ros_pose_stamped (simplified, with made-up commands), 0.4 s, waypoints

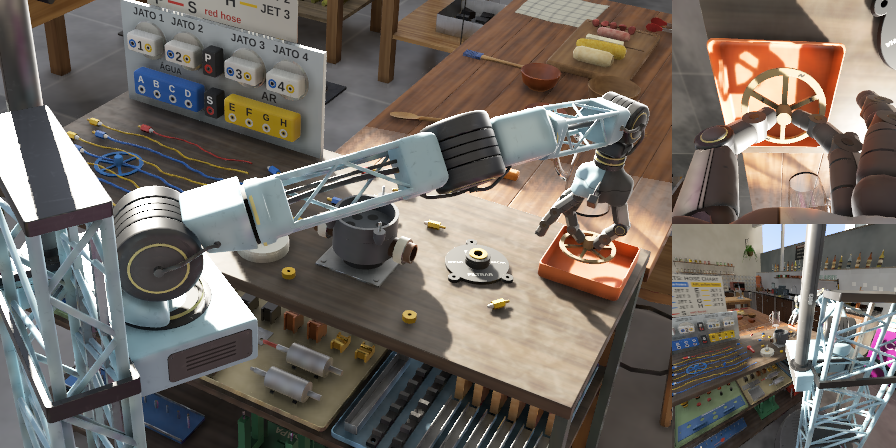R 981 -22 898, -1 2 -100, -50 87 2, 16, tips 0 -21 175, 30 95 176, 0 18 178, -30 95 176. Base. Camera -321 -1158 2010, 43 71 -56, 87 -50 4
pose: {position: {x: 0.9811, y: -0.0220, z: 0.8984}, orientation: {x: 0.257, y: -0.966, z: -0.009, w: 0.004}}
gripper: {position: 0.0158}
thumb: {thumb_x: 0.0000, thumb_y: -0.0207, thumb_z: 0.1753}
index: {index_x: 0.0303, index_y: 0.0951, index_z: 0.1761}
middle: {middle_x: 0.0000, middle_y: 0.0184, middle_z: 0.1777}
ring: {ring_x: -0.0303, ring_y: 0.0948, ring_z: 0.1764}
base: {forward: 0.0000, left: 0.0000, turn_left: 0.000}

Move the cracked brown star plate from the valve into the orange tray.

pose: {position: {x: 0.9803, y: -0.0211, z: 0.8544}, orientation: {x: 0.259, y: -0.966, z: -0.003, w: 0.001}}
gripper: {position: 0.0013}
thumb: {thumb_x: 0.0000, thumb_y: -0.0177, thumb_z: 0.1743}
index: {index_x: 0.0303, index_y: 0.0948, index_z: 0.1762}
middle: {middle_x: 0.0000, middle_y: 0.0124, middle_z: 0.1757}
ring: {ring_x: -0.0303, ring_y: 0.0949, ring_z: 0.1759}
base: {forward: 0.0000, left: 0.0001, turn_left: 0.000}
